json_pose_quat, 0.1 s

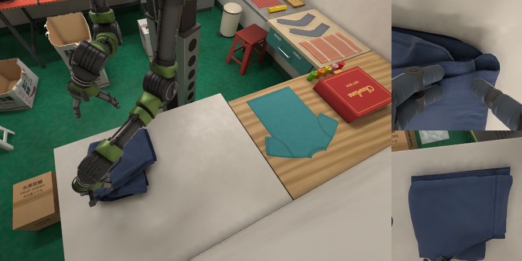R 396 63 257, 0 0 -100, -90 45 0, 126, tips 0 -75 146, 12 74 147, -12 74 147. L 599 250 84, 0 0 -100, 87 -48 0, 26, tips 0 22 146, 12 -21 146, -12 -21 147. Base. Camera 504 617 865, -41 -28 -87, -63 77 5
{"right": {"position": [0.396, 0.063, 0.257], "rotation": [0.000, -0.526, 0.850, 0.000], "gripper": 0.126, "thumb": [0.000, -0.075, 0.146], "index": [0.012, 0.074, 0.147], "middle": [-0.012, 0.074, 0.147]}, "left": {"position": [0.599, 0.250, 0.084], "rotation": [0.001, -0.862, -0.508, 0.000], "gripper": 0.026, "thumb": [0.000, 0.022, 0.146], "index": [0.012, -0.021, 0.146], "middle": [-0.012, -0.021, 0.147]}, "base": [0.000, 0.000, 0.000]}

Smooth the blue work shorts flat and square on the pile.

{"right": {"thumb": [0.000, -0.074, 0.146], "middle": [-0.012, 0.073, 0.147]}, "left": {"position": [0.598, 0.254, 0.094], "rotation": [-0.004, -0.860, -0.510, 0.005], "gripper": 0.033, "thumb": [0.000, 0.026, 0.146], "index": [0.012, -0.025, 0.147], "middle": [-0.012, -0.025, 0.147]}}
